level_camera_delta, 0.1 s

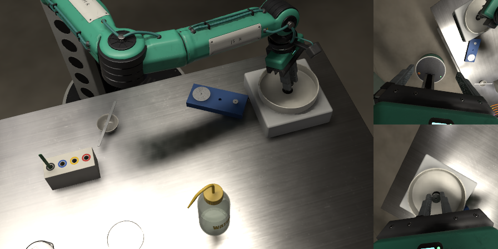R 206 994 783, 21 96 -15, -58 0 -81, 23. L 82 780 1043, 0 100 0, -42 0 -91, 110. Camera 1097, -5 83 55, 100 6 0

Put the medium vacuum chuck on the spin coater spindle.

R499504499501559499477 L500500500500500500500
